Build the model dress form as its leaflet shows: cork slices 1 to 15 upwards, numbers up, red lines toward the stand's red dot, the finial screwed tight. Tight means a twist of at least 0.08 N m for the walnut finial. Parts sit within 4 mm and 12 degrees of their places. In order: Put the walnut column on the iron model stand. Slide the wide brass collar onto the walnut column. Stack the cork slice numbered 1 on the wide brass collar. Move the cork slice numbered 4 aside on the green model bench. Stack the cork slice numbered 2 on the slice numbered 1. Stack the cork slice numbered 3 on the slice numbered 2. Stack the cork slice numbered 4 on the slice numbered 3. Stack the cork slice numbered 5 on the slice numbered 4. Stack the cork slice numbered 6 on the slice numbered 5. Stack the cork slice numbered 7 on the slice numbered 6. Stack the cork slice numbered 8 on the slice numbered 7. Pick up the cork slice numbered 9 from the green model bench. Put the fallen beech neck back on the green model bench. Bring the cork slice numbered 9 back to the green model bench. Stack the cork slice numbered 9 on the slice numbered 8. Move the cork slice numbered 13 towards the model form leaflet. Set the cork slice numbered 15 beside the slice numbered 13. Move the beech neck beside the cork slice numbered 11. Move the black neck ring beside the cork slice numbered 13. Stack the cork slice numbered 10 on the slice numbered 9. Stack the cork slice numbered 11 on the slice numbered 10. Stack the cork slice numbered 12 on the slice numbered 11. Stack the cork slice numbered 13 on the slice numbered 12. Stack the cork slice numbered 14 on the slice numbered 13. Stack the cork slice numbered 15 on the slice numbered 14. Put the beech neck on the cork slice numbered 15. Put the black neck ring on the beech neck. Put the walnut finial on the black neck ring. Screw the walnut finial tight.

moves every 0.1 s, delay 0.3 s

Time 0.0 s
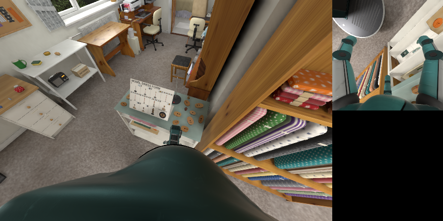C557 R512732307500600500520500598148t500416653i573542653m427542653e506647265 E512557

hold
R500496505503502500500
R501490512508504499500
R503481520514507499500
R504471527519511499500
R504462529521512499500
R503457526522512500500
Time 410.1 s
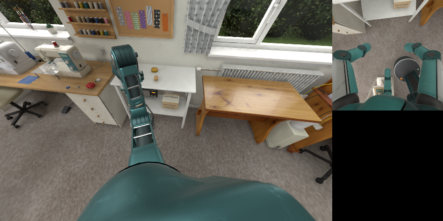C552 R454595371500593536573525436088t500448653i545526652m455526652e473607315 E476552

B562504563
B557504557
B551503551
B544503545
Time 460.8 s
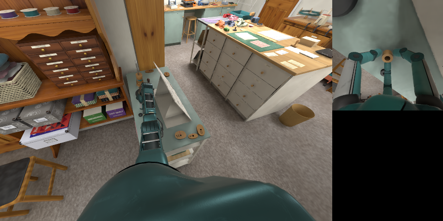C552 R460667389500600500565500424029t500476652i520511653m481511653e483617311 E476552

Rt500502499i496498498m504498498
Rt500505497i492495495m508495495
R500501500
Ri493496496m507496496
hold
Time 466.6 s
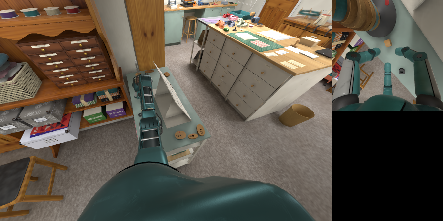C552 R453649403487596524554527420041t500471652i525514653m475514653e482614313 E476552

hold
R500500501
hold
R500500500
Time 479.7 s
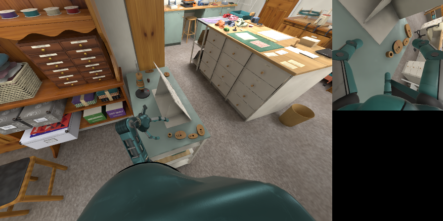C552 R485653341568571517552469420119t500431653i559534653m443533653e481645271 E476552

R462506544493496528500t500508500i490494500m510494500
R460508542493498529500t500508499i490494499m510494499
R463509536494501527500t500508500i490494498m510494494
R470509526495503522500t500509500i490494492m510494489
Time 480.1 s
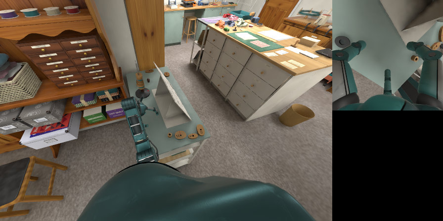C552 R470655358539591510564481426098t500438653i549528653m453527653e478638286 E476552

R480509516497503515500t500509500i490494489m511494486
R489509509499502509500t500511497i489494487m505497493
R495507504500501505500t500512491i496498493m503498494
R498504501500500502500t500511488i497498495m502499497
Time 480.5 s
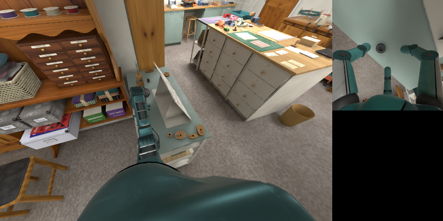C552 R455659371506600501566497425069t500449653i535520647m468519644e479629299 E476552

R499502500t500511489i501501500m499500500
Rt500506499i496498498m503498499
Rt500497503i499499499m501499499
Rt500499498m501499499
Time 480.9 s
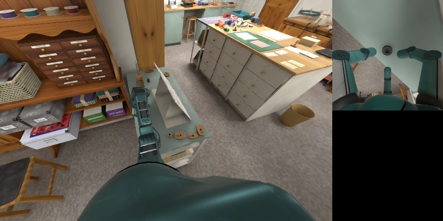C552 R453661373500600500566500425049t500464642i527516637m473516636e480628300 E476552

Rt500503494
Rt500502498i498499499m502499499
Rt500500499i500500501m500500501
Rt500500499i498499500m502499500
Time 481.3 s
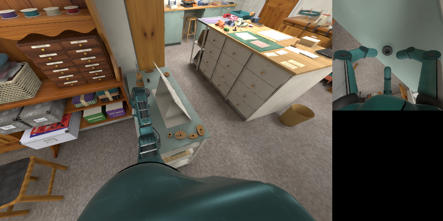C552 R453661373500600500566500425045t500468638i526515636m474515636e480628300 E476552

Rt500503497i496498498m504498498
Rt500500499i500500499m500500499
Rt500501500i502501501m498501501
R500505500
R500513499
R499518499
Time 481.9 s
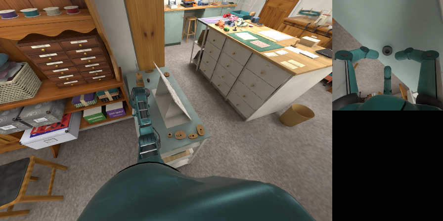C552 R453661373500600500566500425041t500469636i524514635m476514635e480628300 E476552

R499519499
R500518499
R500514500
R500509501
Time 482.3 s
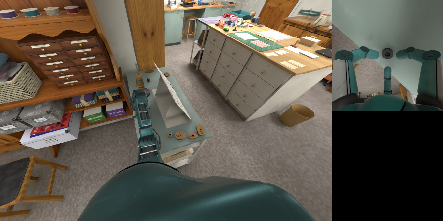C552 R452667372500600500566500425043t500470637i526515637m474515637e480629299 E476552

R500505500
R500503500
hold
hold
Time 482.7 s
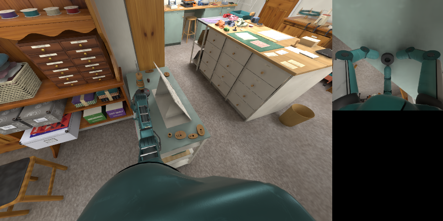C552 R452672372500600500566500425043t500470637i526515637m474515637e481630297 E476552

Rt500504500i498499500m503499500
Rt500506500i496497500m504497500
hold
Rt500504500i496497500m504497500
Rt500503500i496497500m504497500
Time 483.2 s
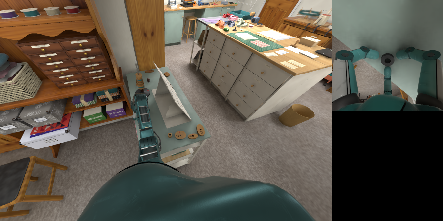C552 R452673372500600500566500425042t500471637i525515637m475515637e481630297 E476552

Ri496497500m504497500
Rt500503500i496497500m504497500
Rt500499500i499500500m501500500
Rt500501499i497498498m503498498
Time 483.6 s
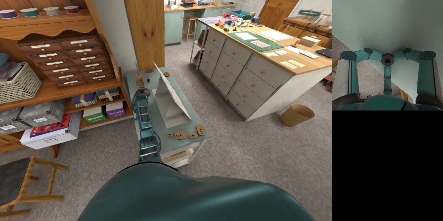C552 R452673372500600500566500425030t500477637i520512637m480512637e481630297 E476552

Rt500503497i494497496m506497496
Rt500506497i492495495m508495495
Rt500505497
Ri493496496m507496496
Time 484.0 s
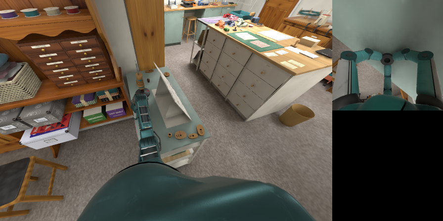C552 R452673372500600500566500425027t500477637i518511637m482511637e481630297 E476552

R500497500
R500495500
R500492500
R500490500
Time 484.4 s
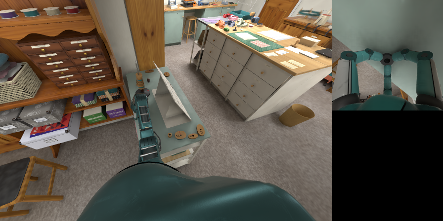C552 R452673372500600500566500425025t500478636i518510636m483510636e481630297 E476552

R500488500
R500488500
R500486500
R500485500
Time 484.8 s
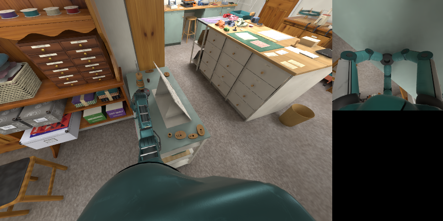C552 R452670372500600500566500425025t500478636i518510636m483510636e481630298 E476552

R500488500
R500491500
R500495500
R500497500
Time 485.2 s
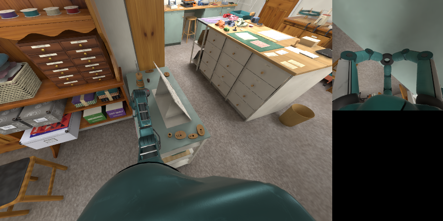C552 R452664372500600500566500425025t500478636i518510636m483510636e480629299 E476552

hold
hold
hold
R504489506502500499500
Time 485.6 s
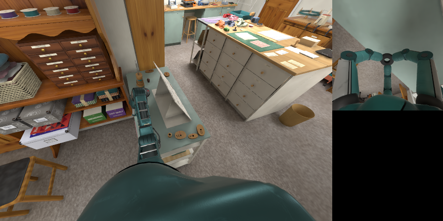C552 R452662372500600500566500425025t500478636i518510636m483510636e480628300 E476552

R508477513505499498500
R514463519509498497500
R519454522511498496500
R522448523511499496500
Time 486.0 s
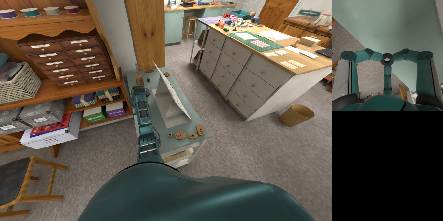C552 R454658374501600502566501425025t500478636i518510636m483510636e480628300 E476552

R523447521511500496500
R524447519510500497500
R526447517510500497500t500504498i494495495m506495495
R530448514510500497500i494495495m506495495
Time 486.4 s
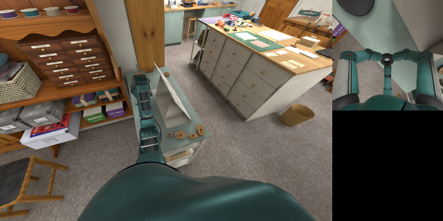C552 R462639384506598518568509427025t500478636i518510636m483510636e481622306 E476552

R533450511509501498500i494495495m506495495
R538453508508501499500i494495496m506495496
R543458505507502499500i494495496m506495496
R550466502505502499500i494495496m506495496
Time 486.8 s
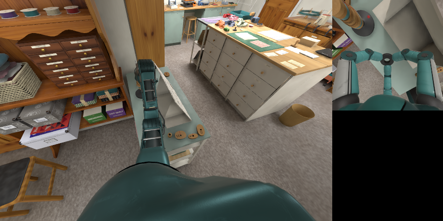C552 R474616391510594532568517429025t500478636i518510636m483510636e485613314 E476552

R554475500504503499500i494495496m506495496
R558489496501504499500i494495496m506495496
R559503493498504500500i494495496m506495496
R557515490496504501500i494495496m506495496
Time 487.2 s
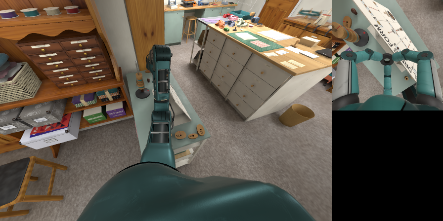C552 R493599393512591541567523429025t500478636i518510636m483510636e496606319 E476552

R554525487494505501500i494495496m506495496
R549533485492505502500i494495496m506495496
R544538483492505503500i494495496m506495496
R540542481492505503500i494495496m506495496
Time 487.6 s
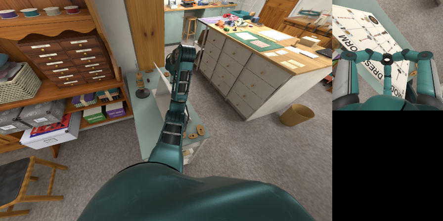C552 R518602389514592537562521424025t500478636i518510636m483510636e510605318 E476552

R536544479491505503500i494495496m506494496
R532546477491505504500i494495496m506494496
R528548475491505504500i494494496m506494496
R524550474491504504500i494494496m506494496
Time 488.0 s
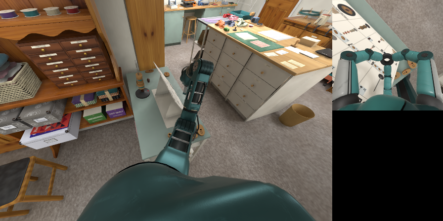C552 R537619381512596525555514418025t500478636i518510636m483510636e521612311 E476552

R521550473491504504500i494494496m506494496
R518551471491504505500i494494496m506494496
R514549471491504505500i494494496m506494496
R509541477493503503500i494494495m506494495
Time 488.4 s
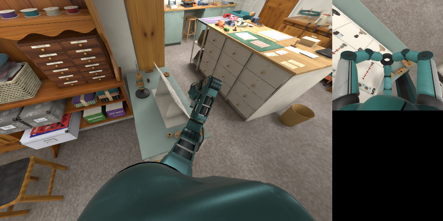C552 R548640370507599511549506413025t500478636i518510636m483510636e526620302 E476552

R505530485496502502500i494494495m506494495
R502516492i494494495m506494495
Ri494494496m506494496
Ri494494496m506494496
